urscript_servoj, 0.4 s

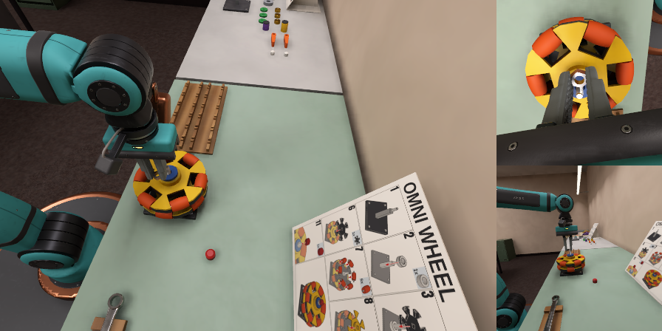R joints -6 -23 121 0 82 -85, 417 37 151, 0 0 -100, -100 -1 0, 16. Camera 590 -260 581, 3 60 -80, 100 2 5
servoj([-0.1049, -0.4039, 2.1097, -0.0044, 1.4367, -1.4758])
rq_move(218)

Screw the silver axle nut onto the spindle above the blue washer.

servoj([-0.1278, -0.3989, 2.1059, -0.0052, 1.4354, -1.8128])
rq_move(255)
